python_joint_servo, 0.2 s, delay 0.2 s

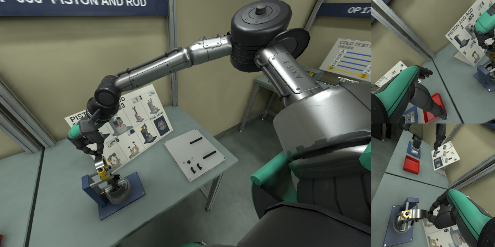R joints 117 27 -120 102 106 -33 6, 462 38 236, -1 0 -100, 47 88 -1, 1, tips 15 36 124, 17 58 125, 7 45 63, -10 43 56, -22 42 51. L joints 53 85 -36 135 71 -78 50, 401 271 312, 0 0 -100, -100 0 0, 96, tips 15 12 123, 21 -106 124, 4 -106 125, -13 -107 122, -28 -104 102. Torso joints 346. Base. Camera 88 -47 582, 63 -42 -65, -54 -84 2
right.servo_j([2.040, 0.468, -2.091, 1.774, 1.852, -0.571, 0.098])
right.gripper.move(0.001)
right.move_thumb(0.015, 0.036, 0.124)
right.move_index(0.017, 0.058, 0.125)
right.move_middle(0.007, 0.045, 0.063)
right.move_ring(-0.010, 0.043, 0.056)
right.move_little(-0.022, 0.042, 0.051)
left.servo_j([0.933, 1.484, -0.635, 2.363, 1.233, -1.368, 0.866])
left.gripper.move(0.096)
left.move_thumb(0.015, 0.012, 0.123)
left.move_index(0.021, -0.106, 0.124)
left.move_middle(0.004, -0.106, 0.125)
left.move_ring(-0.013, -0.107, 0.122)
left.move_little(-0.028, -0.104, 0.102)
torso.move(0.346)
base.move(0.000, 0.000, 0.000)

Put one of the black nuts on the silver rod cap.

right.servo_j([2.212, 0.334, -2.215, 1.907, 1.335, -0.662, 1.220])
right.gripper.move(0.000)
right.move_thumb(0.020, 0.053, 0.118)
right.move_index(0.019, 0.041, 0.119)
right.move_ring(-0.011, 0.042, 0.056)
right.move_little(-0.021, 0.041, 0.052)
left.servo_j([0.936, 1.478, -0.634, 2.363, 1.232, -1.376, 0.867])
torso.move(0.345)
